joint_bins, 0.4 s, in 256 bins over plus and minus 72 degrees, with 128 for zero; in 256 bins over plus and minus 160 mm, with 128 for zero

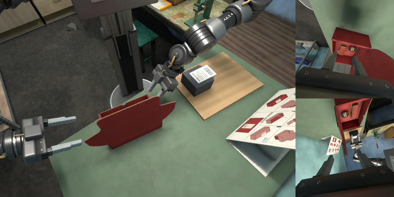R joints 80 46 -86 62 -65 58 20, 586 -271 284, -9 90 -42, -100 -10 0, 70. L joints 72 28 -95 108 -46 -13 75, 461 21 144, 6 -57 -82, 100 10 1, 48. Torso joints 838. Base. Camera 832 -104 727, -52 14 -84, 34 94 -5

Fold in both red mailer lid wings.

113 123 144 141 138 110 141 163 113 160 137 127 154 162 97 149 128 128 128 128
